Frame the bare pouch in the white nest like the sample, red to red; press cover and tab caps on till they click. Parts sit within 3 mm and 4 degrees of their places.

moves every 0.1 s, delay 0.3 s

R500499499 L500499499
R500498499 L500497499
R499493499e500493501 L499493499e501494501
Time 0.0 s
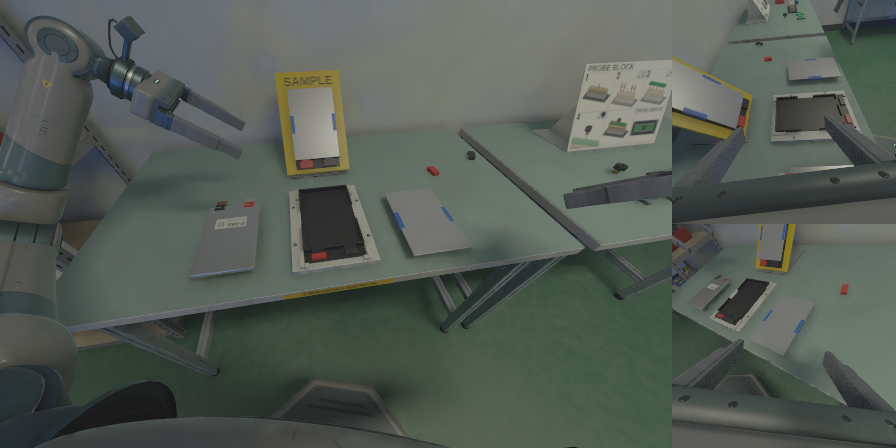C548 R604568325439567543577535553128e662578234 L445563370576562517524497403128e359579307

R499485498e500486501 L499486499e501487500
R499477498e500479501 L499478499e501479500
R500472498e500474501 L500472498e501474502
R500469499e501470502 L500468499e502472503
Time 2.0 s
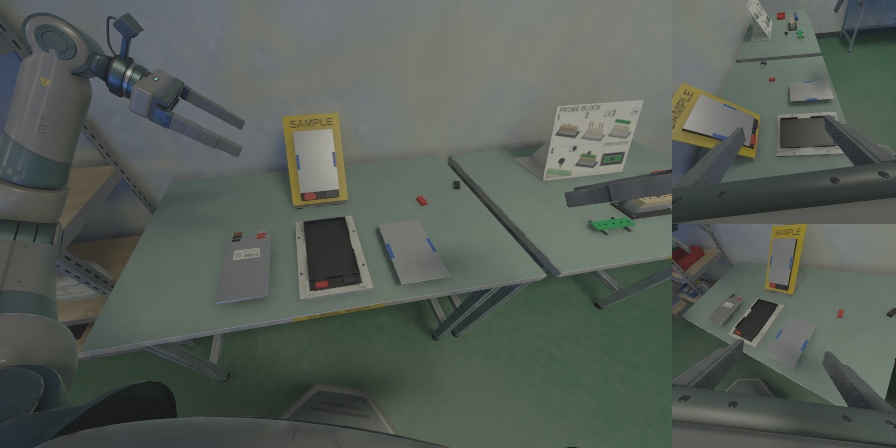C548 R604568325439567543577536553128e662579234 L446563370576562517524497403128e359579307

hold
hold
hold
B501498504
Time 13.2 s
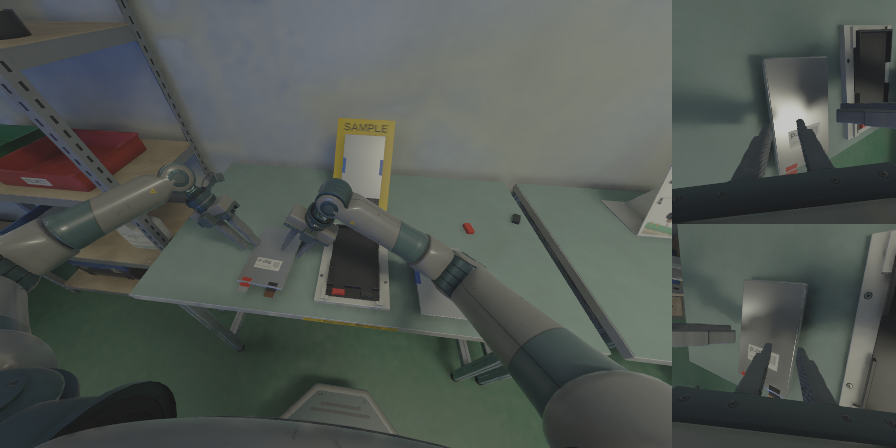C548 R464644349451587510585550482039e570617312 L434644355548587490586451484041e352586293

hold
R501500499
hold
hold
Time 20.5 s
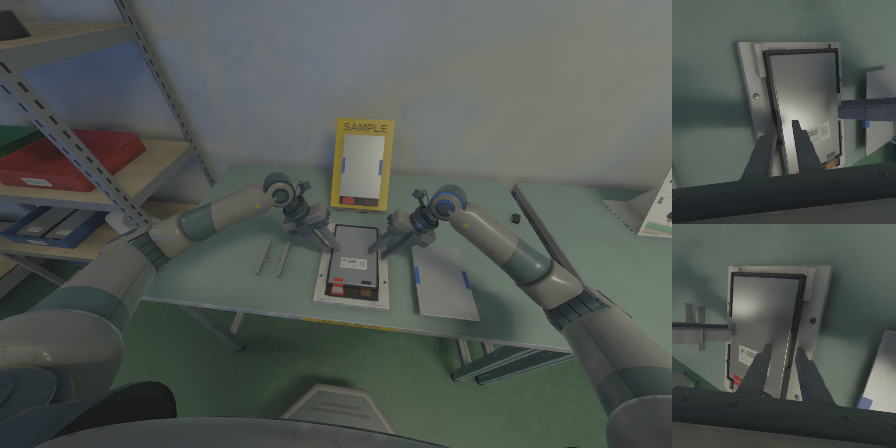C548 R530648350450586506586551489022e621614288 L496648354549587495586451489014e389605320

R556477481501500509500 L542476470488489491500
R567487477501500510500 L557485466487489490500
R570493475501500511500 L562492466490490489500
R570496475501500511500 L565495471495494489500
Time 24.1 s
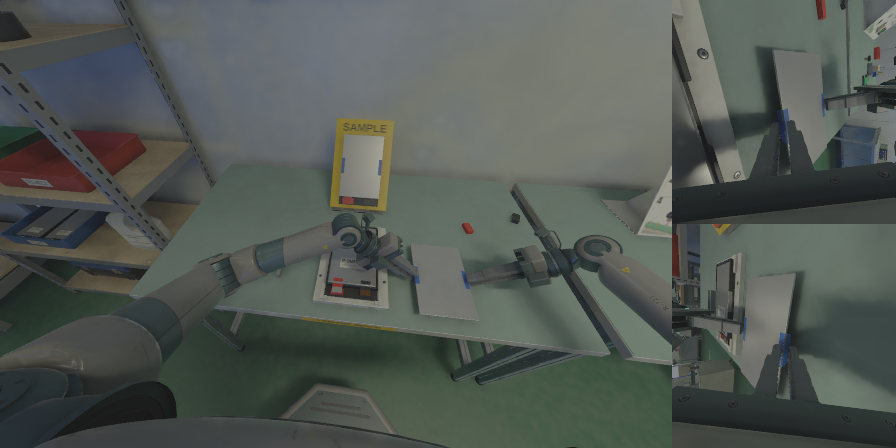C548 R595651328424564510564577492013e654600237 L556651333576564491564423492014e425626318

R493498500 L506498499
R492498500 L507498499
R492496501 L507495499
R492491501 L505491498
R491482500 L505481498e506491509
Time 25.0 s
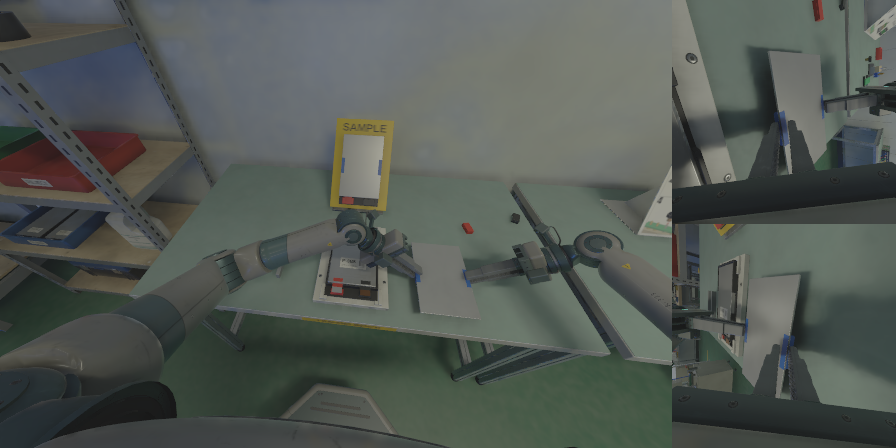C548 R593647329425565510565576492015e654599237 L558648334575566491565424492015e427625320

R435494519 L448492517
R431499520 L444498518
R429500520 L443500518
R430500520 L443500518
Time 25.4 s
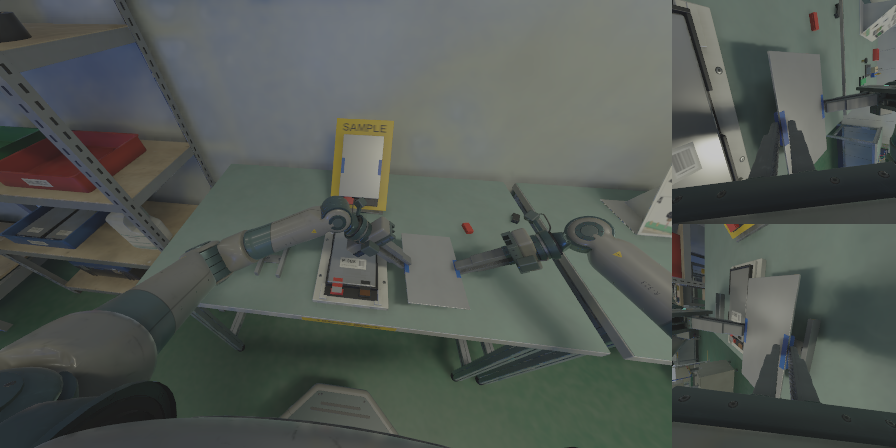C548 R582640333425566509565575492015e653600243 L546641338575566491565425491015e419620323

R429500520e465530541 L443500518
R429501520 L443500518
R430500519 L444501518
R436500517 L450500516
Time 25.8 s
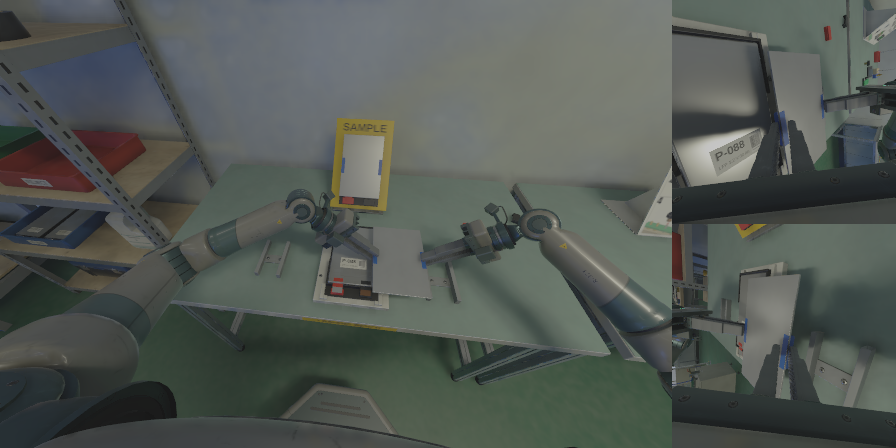C548 R560641341425566509565575492015e645608255 L525641345575566490565425491015e400616318

R445500515 L458500513
R458499510 L472499509
R470499506 L484499505
R481499502 L495499501
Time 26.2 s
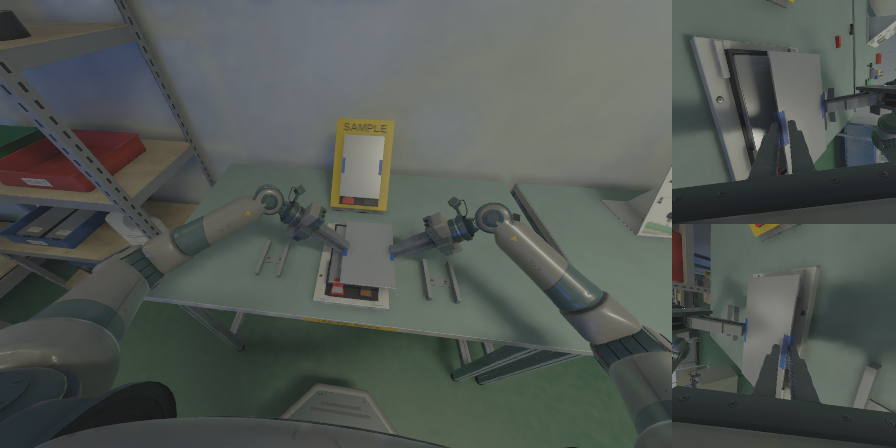C548 R539642348425566509565575492015e634616269 L504642352575566490565424491015e385612312

R488499500
hold
hold
L506498497500500498500
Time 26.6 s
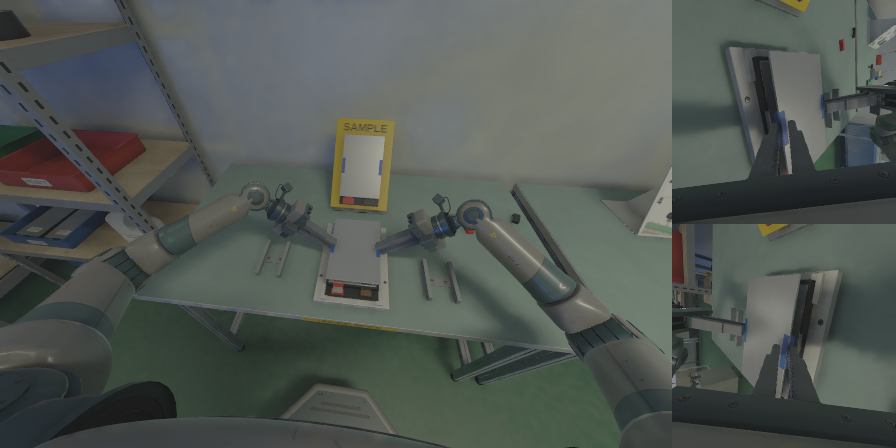C548 R531642350425566509565575492015e628618275 L496642355575566490565424492015e379609309

R493499499
R494502499 L507501497
R494505498500499502500 L508504496500499498500
R494508498 L508507496
R494508498 L507507496
R493508498 L507507497
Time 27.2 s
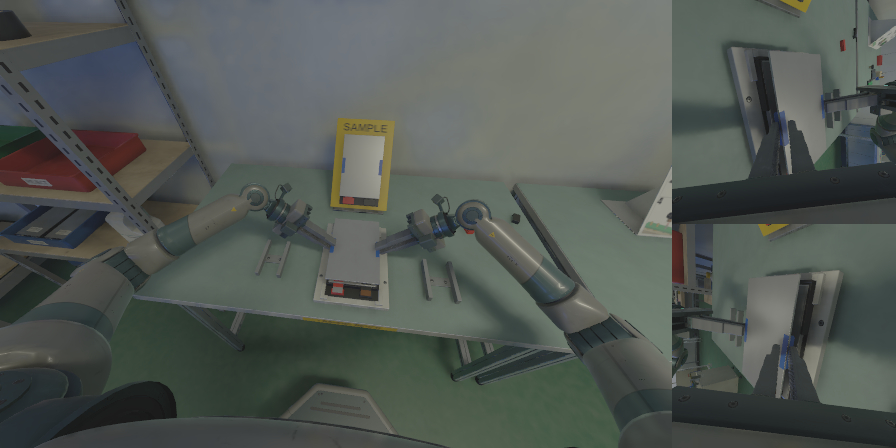C548 R531643350425566509565575492015e628619276 L496643355575566491565425492015e379609309

R493507499 L506506497
R493507499 L506506497
R493506499 L507506497
R493506498 L507506497
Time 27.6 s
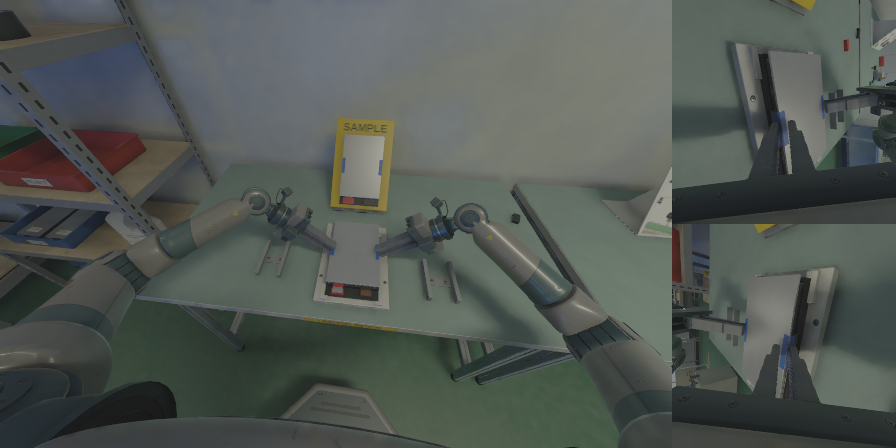C548 R531646350425566509565575492015e627620275 L496646355575566491565425492015e379611308

R493506498 L507506497
R493508498 L507508497
R493510499 L507509498
R493508499 L507507498
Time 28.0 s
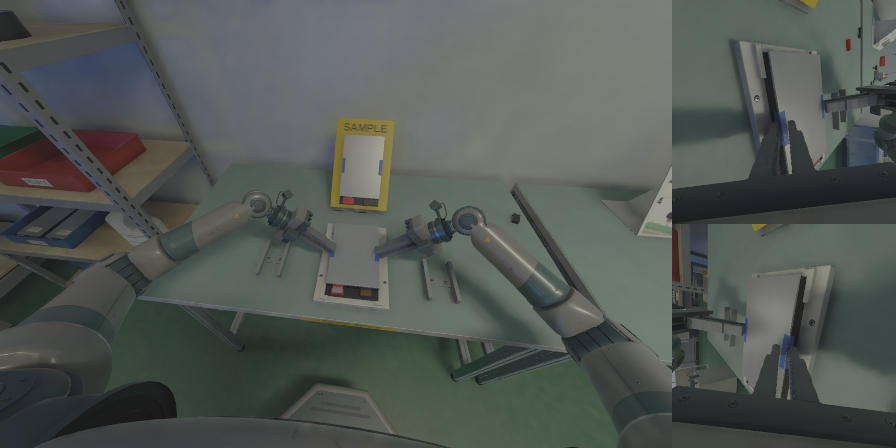C548 R531648350425566509565575492015e627621274 L496648355575566492565425492015e379612308

R493508499 L506509497
R493508499
R493507499
R493504499 L507504498
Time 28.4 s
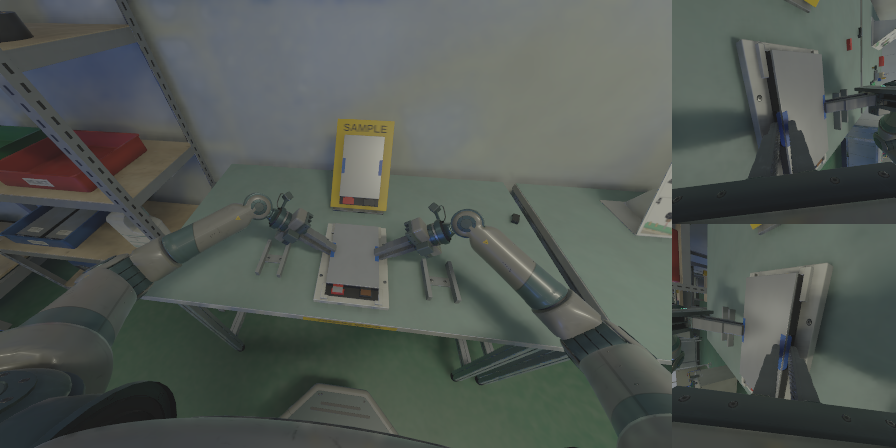C548 R531650351425565509565576493015e626622274 L496650356576565492564424492015e380613308

R493500499 L507501498
R493496499 L507497498
R493493499 L507494498
R493491499 L507492497
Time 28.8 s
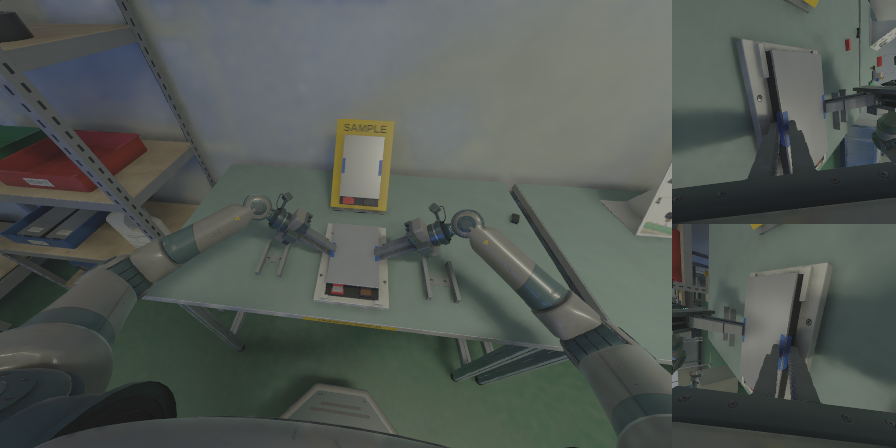C548 R531650351424565509564576493015e626622274 L496650356576564491564424492016e380613308

R493491498 L507491497
hold
hold
R493497499
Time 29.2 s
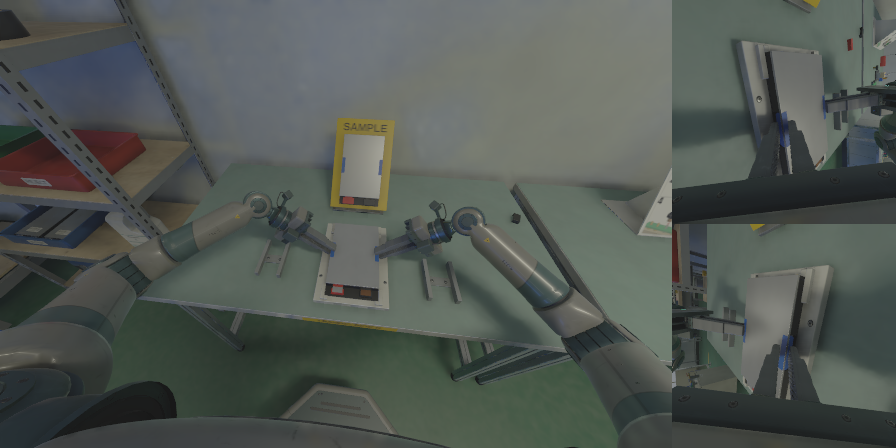C548 R531648350425566509565575492015e627621274 L496649355575566491565425492015e379612307

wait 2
R496497498501499503509 L503496497500500497509
R500496498 L500496498
R505495498 L495494499
R512492498 L488492500
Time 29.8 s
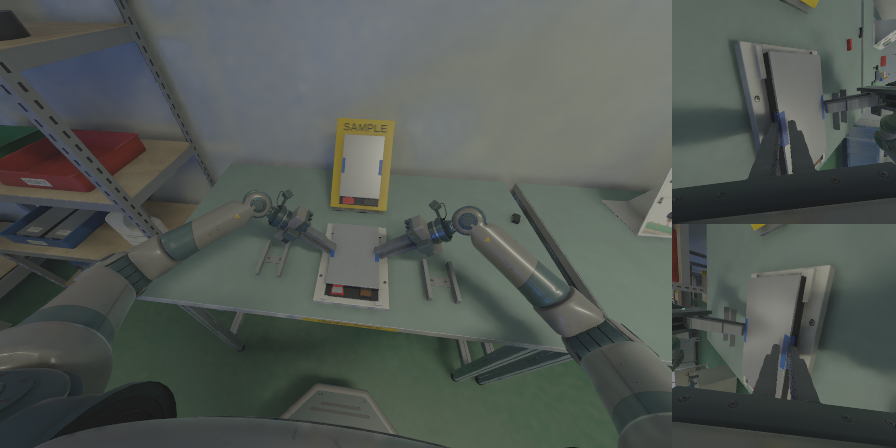C548 R531648350425566509566575492015e627620274 L496648355575566491566425492015e379612308

R515485497 L485484501
R516478497 L484479501
R513479497 L486478500
R510484498 L490483500
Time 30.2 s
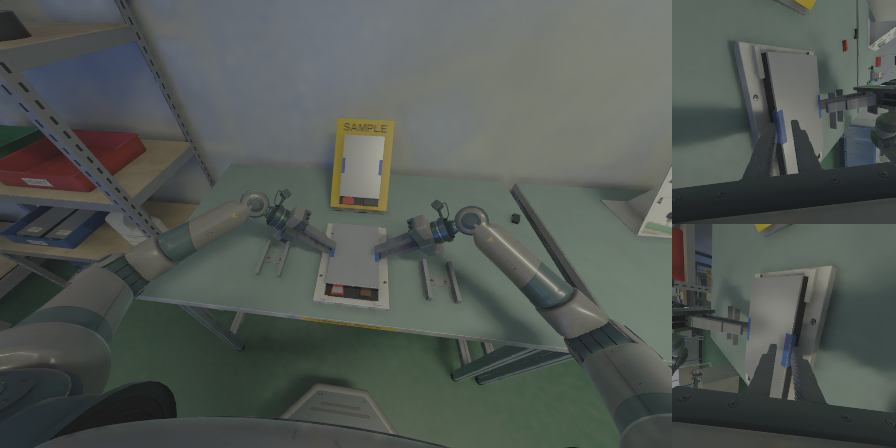C548 R532647350424564509564577493024e628620273 L495647355576564491564423492024e378611307

R505491498
hold
hold
R500499499 L500499499
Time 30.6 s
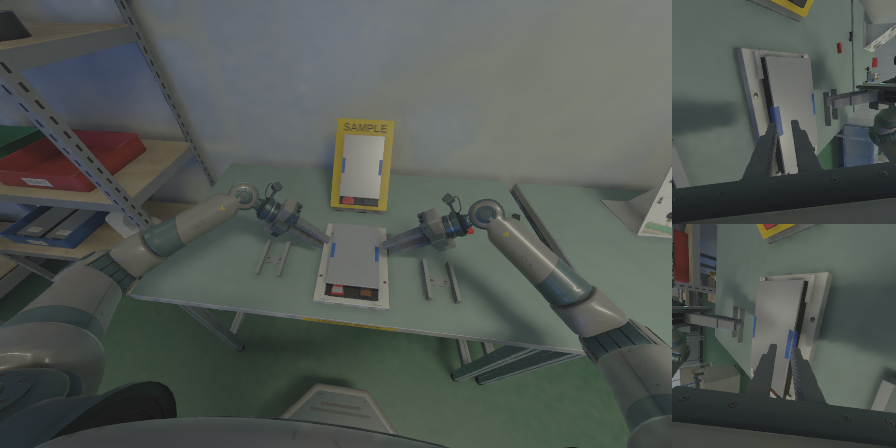C548 R537640349424564509564577493024e632616273 L490640355576564492564423492024e374607306

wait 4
R501499499 L501499499
hold
hold
hold
